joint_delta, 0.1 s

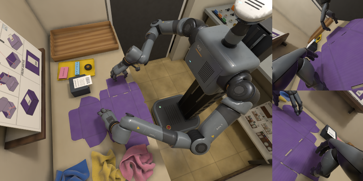R joints 22 59 -39 126 28 -76 58, 537 -198 60, -2 -2 -100, 100 2 -2, 49, tips 17 14 124, 26 79 125, 6 79 125, -15 78 121. L joints 42 32 -30 83 77 -59 -48, 673 71 56, 22 -19 -96, -25 94 -24, 96, tips 17 13 122, 29 -106 123, 6 -107 125, -18 -107 121. Torso joints 608. Base. Camera 618 345 857, -17 -46 -87, -96 29 4

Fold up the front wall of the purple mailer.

R446474440579303496579492t500504500i500495500m500495500r500496500 L574467460414513432498500t500500500m500501500 B500500500
